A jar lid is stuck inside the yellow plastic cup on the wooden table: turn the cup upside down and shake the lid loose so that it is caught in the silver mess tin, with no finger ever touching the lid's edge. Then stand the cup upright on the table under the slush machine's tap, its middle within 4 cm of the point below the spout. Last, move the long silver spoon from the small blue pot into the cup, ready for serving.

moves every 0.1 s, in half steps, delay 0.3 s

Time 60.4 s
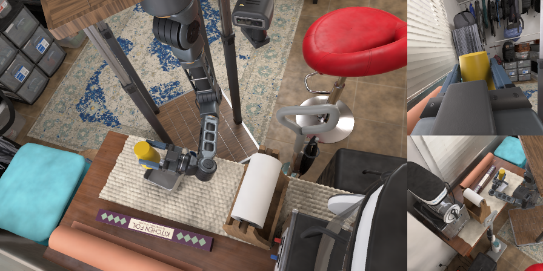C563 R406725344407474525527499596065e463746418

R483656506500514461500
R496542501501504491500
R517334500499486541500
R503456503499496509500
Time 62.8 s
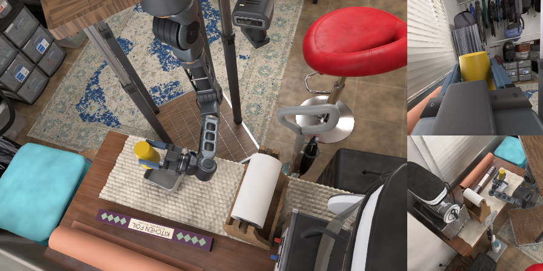C563 R406725344407474525527499596065e464746418

R483660506499514460500
R496542501502504493500
R517338500501488540500
R504456505499496509500
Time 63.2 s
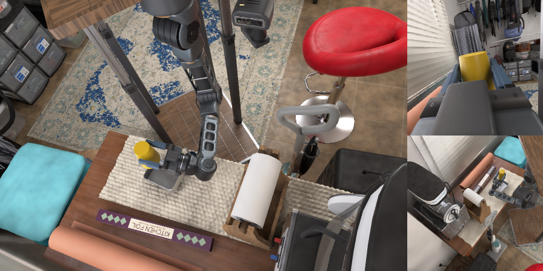C563 R406724344407474525526499596065e464746418

R483658506499514460500e501502485
R496540501501504491500
R517338500501486540500
R504454505499496509500
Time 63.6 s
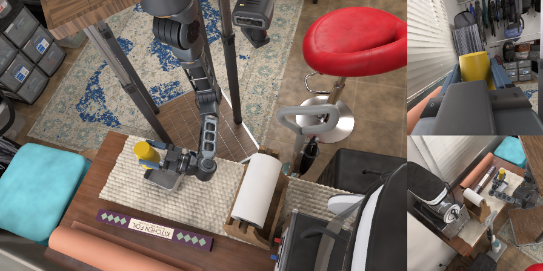C563 R406725344407474525527499596065e464746418

R483656506500514461500
R496540501502504493500
R517336500501486540500
R506454504499496509500
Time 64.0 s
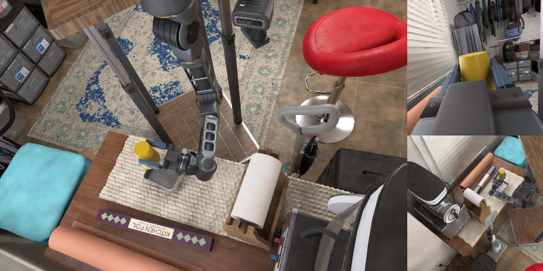C563 R406725344407474525527499596065e464746418

R485654506500514461500
R496538501501504491500e505500496
R515340501500486539500
R504458505499496509500
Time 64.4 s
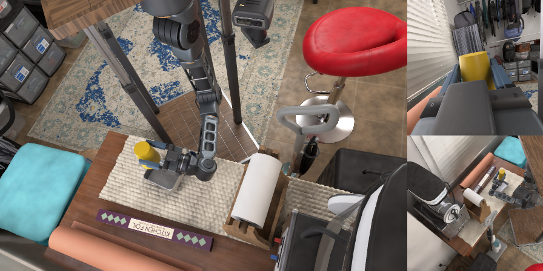C563 R407724344407473525527499596065e463746418

R485660506500514461500
R496544501501504491500
R519314499499484548500
R523300504499484548500
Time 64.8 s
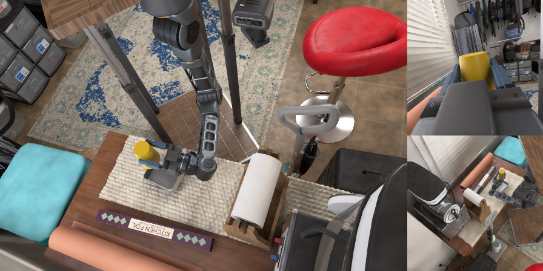C563 R407724344407473525526499596065e464746418

R510418505502494521500
R503484501
hold
hold
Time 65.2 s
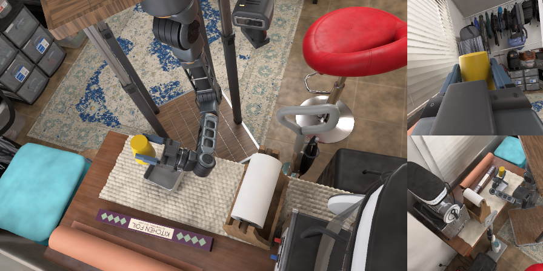C563 R410697343414453518519503598065e464746420

hold
R480654503498512462500
R470760505498522434500e498502479
R493576505500508483500e504500494
R515348501500488539500e507498512
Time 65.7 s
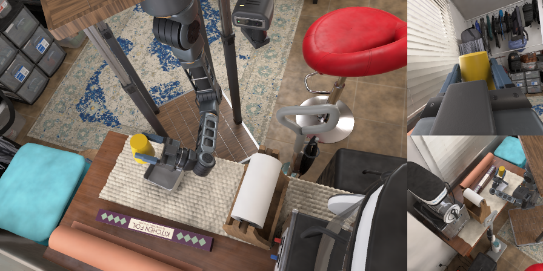C563 R409699343413454518519503598065e464746420

R503458503500496511500
R483666506499514460500
R494568502501506485500
R516334498501486540500
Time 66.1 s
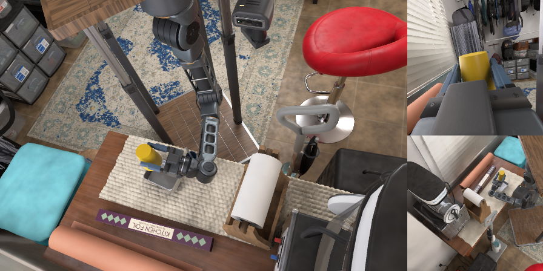C563 R408708343411460521522503598065e465746420

R510410503499492520500
R486648508500512461500
R488608502501510474500
R513366499500490534500e508498510
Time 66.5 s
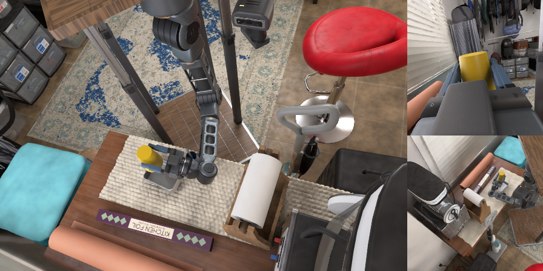C563 R408708343411460521521503598065e464746420

R513374501499490530500
R490610508500510472500
R486638503500510468500
R509412501500492523500
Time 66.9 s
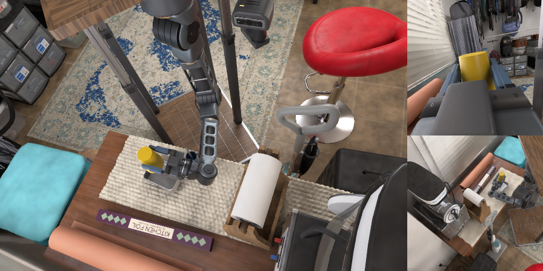C563 R408709343411460521522503598065e465745420

R523280500499482554500
R519352504501490536500
R507456502501496513500
R501494502
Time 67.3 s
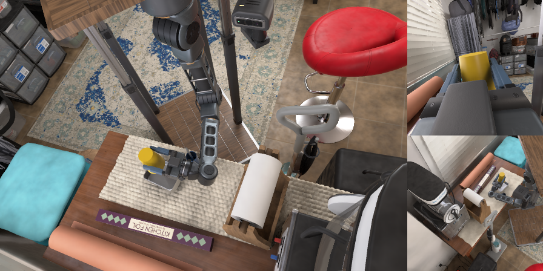C563 R408710343410461521522502598065e464745420

R500498504501500502500
R499500503
hold
R501492502499500503500
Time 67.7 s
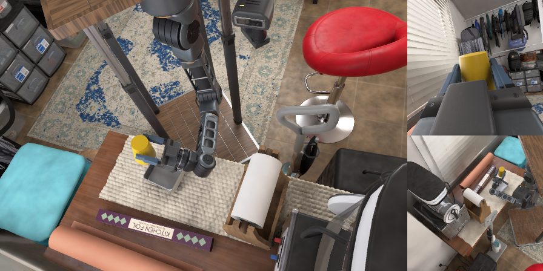C563 R410699343414452518518504598065e464745421

R521396498503500529500
R544288496505500558500
R523408500501500525500
R482640503497500465500e520500518
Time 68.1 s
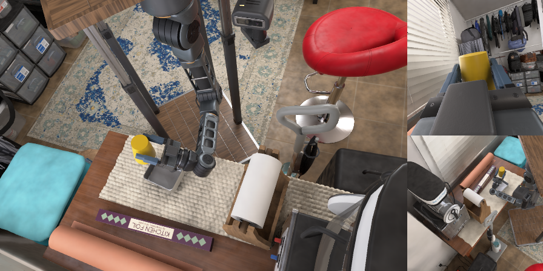C563 R410696343416449518518504598065e464746420

R458800503497510424500e526498522
R458840508496522412500
R483648506499512460500
R513368501499490530500
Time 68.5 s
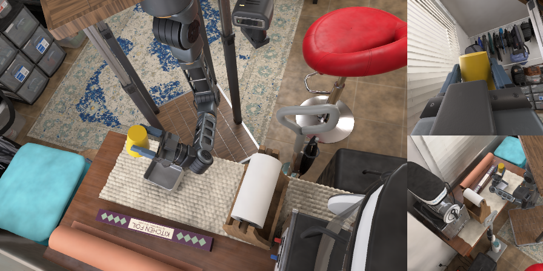C563 R412697342416449518519504598065e465746420

R534200500501482575500
R549172500505490586500
R529336502505498545500
R487590505500500478500
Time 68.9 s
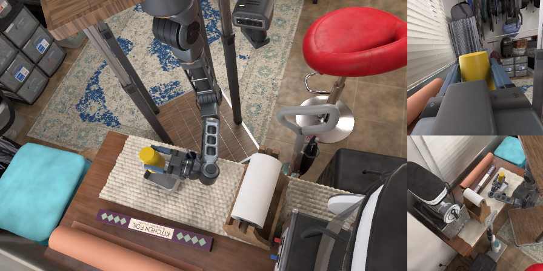C563 R410706342412457520521503598065e464746419

R461774504497506431500e525498527
R458840508497520413500e510500494
R477694507
R509420501500494517500
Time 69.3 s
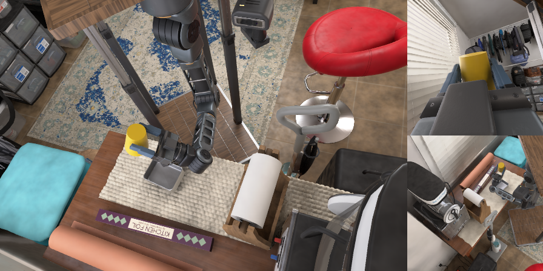C563 R412694342417447517518504598065e464746420

R523280500499482552500
R519348504500488539500
R507454502
hold
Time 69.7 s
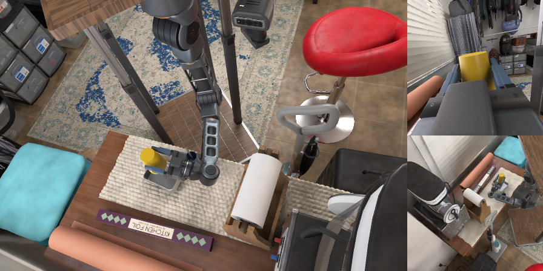C563 R410710343410461521522502598065e464746420

hold
R519368499504500537500
R534282500506502560500
R508442503499502515500
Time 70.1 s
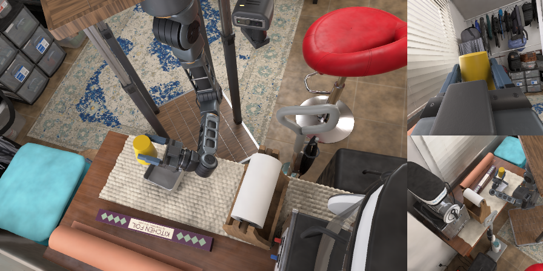C563 R412699343414452518518504598065e465746420

R471680503495500455500e519498523
R456814504497510420500e522498517
R461820511498522417500e501500487
R490590506499510475500e496500491
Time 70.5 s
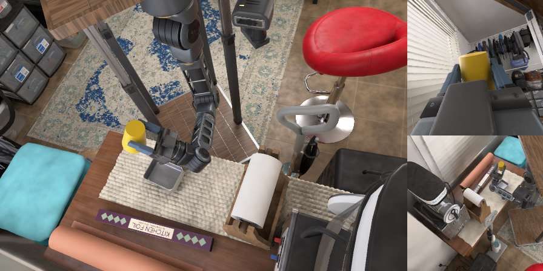C563 R414683342422440517518505598065e463746419

R518320497499486543500e504500509
R540182498502482578500e494500500
R548188501506492583500
R521382505504500533500
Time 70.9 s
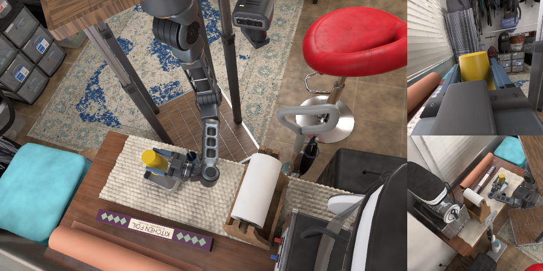C563 R409719343409467523525500597065e464746419

R481638505499500464500
R461796504497508424500
R458836508497522413500
R481648505498514462500
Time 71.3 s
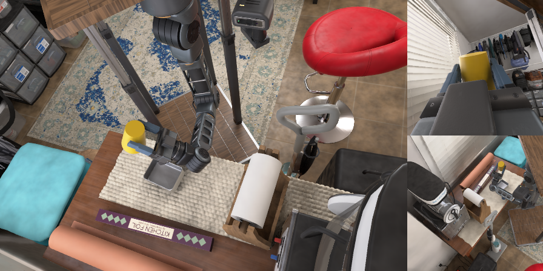C563 R414681342423438517518505598065e463746419

R515362499500490532500e509500507
R535200497503480574500
R548172503508490587500
R529336504505500545500
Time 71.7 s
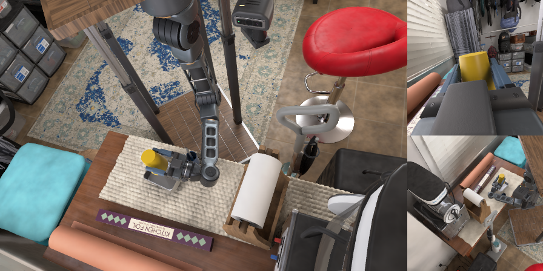C563 R408722343408469524525500597065e464746419

R487592505498500477500
R460774502495506431500
R457842506497520413500
R477700507
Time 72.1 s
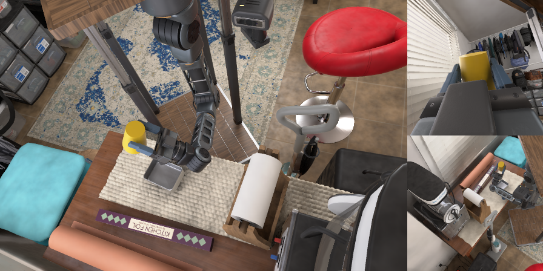C563 R415678342424437517518505598065e463746418

R509414501501494519500e508498505
R531220497501482568500e507498508
R548168501505488586500
R534294504505498558500
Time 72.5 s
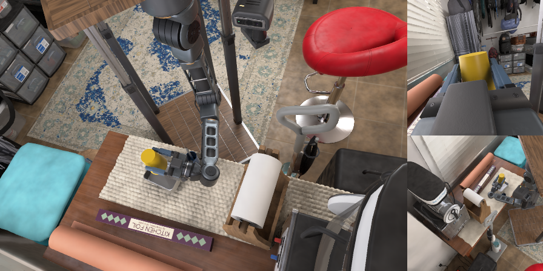C563 R408725343407472525526499597065e464746419

R495542504502500493500
R464746501497504437500
R457836506497518413500
R473744508499520436500
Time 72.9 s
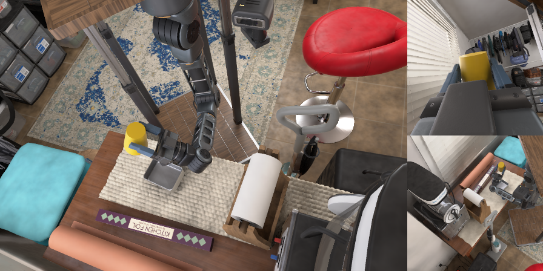C563 R415676342426435517518506598065e463746418

R503476501500498504500
R521288498498482550500
R521330505499486541500
R510436503
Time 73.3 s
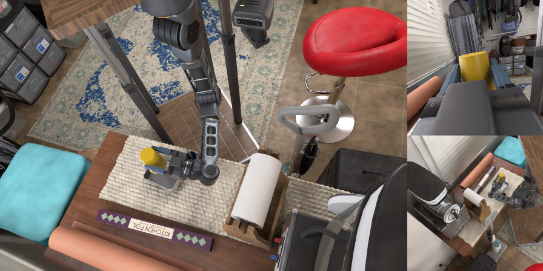C563 R408727343407473525527498596065e463746419

R503490501
hold
R499500503501500502500
hold
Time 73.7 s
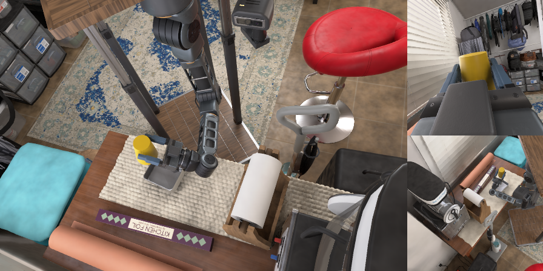C563 R412699343414452518518504598065e464746420

R494516496500500494500
R487542488497498482500
R479572480497496471500
R473600474498496460500
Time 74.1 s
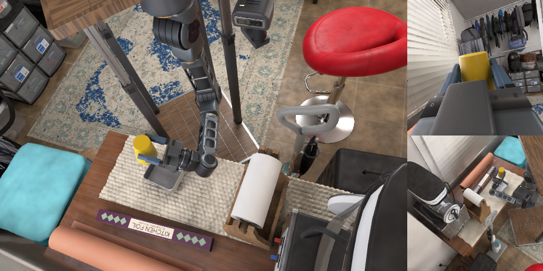C563 R411699343414452518518503598065e464746420

R472614472496496456500
R475620473496496456500
R479612478498496460500
R485598484499496468500
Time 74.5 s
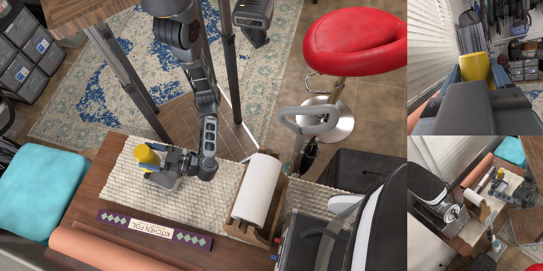C563 R407716338405473517517502599065e462746416

R492578490498498477500
R497554497499500485500e506500498
R497532499
R498514501
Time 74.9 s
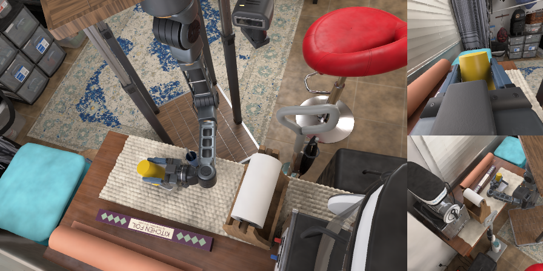C563 R403738334401498515515500599065e461746415

hold
hold
R499502503
R498506501
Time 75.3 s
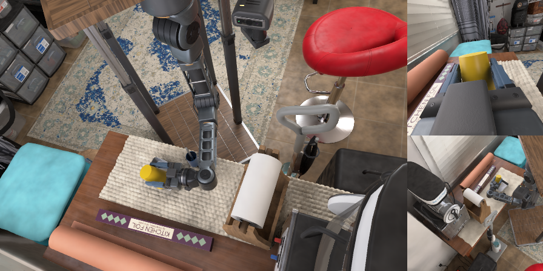C563 R403744333401503515515500599065e461746414

R498510501
R497512499
R497512499
R498512501
R499510503
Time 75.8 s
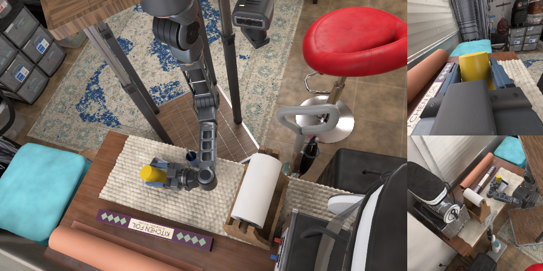C563 R403745333401503515515499599065e461746414

R501510502
R500510500
R498510501
R498508501
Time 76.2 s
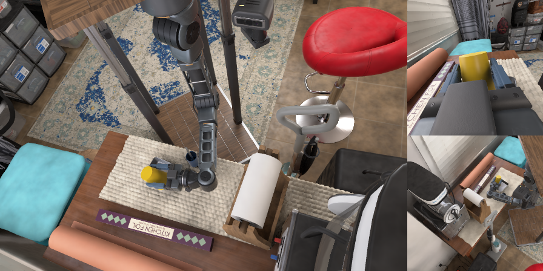C563 R402747333401503515515500599065e461746414

hold
hold
hold
R499502503
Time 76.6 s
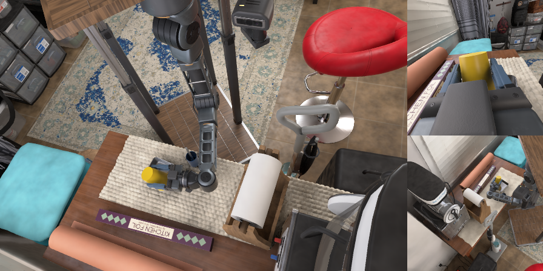C563 R402749333401503515515500599065e461746414

hold
hold
hold
R504474505496498501500
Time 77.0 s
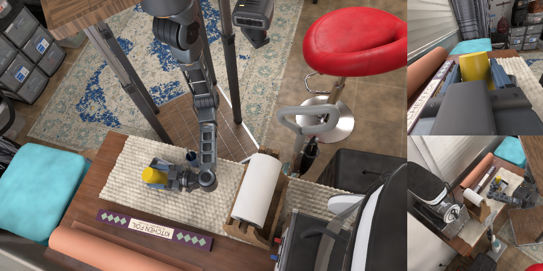C563 R402749333401503515515500599065e461746414

R512446510491494505500
R532430522480488503500
R550428536469482497500
R565434546460480492500
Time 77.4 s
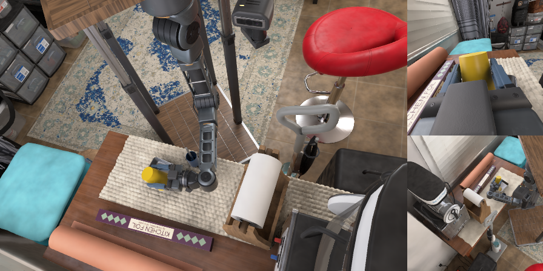C563 R403745333401502514514502599065e462746416

R573444549454478488500
R580456551453478484500
R582464552455478479500
R582472552456478476500e526468591
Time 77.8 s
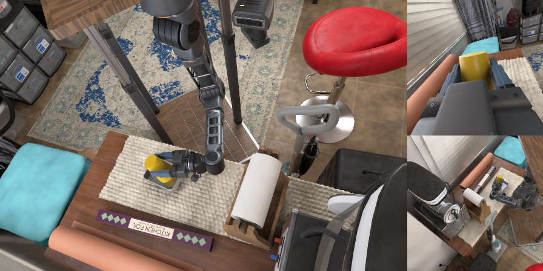C563 R415731341400507500502525597065e471744431

R585476553456480474500
R588480556459482471500
R592482555461482470500
R592486557463484469500
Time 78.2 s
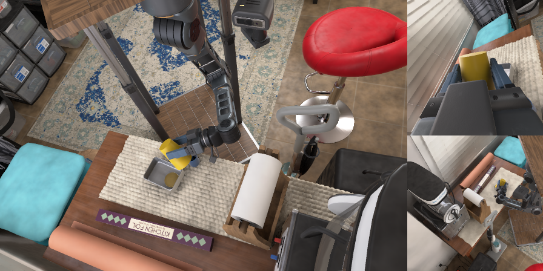C563 R433723351404519479493556583065e476737451

R594488556464486469500
R594492554466488468500
R597496553468488467500e466478545
R597498553470488467500e465484533
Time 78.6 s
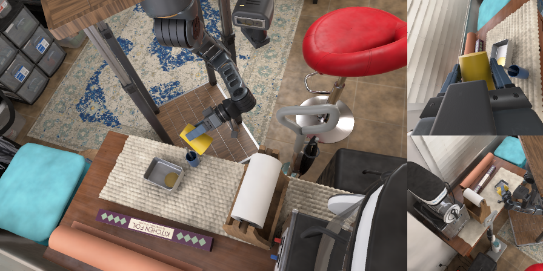C563 R453719362414531459498578562065e473728469

R600500554471488468500
R601504551471488470500
R600506549474488471500
R602508549476488471500e487504499
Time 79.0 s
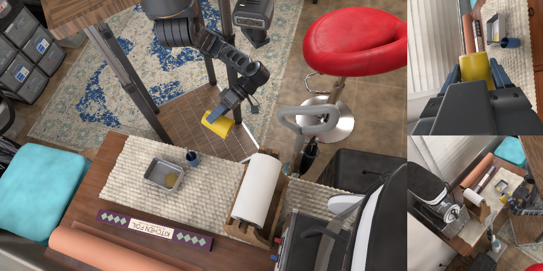C563 R474717373427538443514589542065e466724477

R602510547474488471500e491510488
R606514541474488471500e505498502
R606516536475488473500e520486514
R610518530474488471500
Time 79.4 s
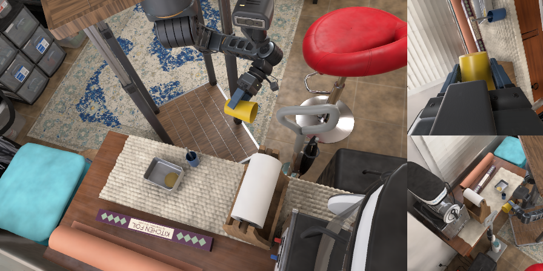C563 R496718384442540429531591527065e462724478

R609520522472488472500
R612522513471488470500e532522466
R613524504473488468500e538524460
R613524488472488466500e546530446
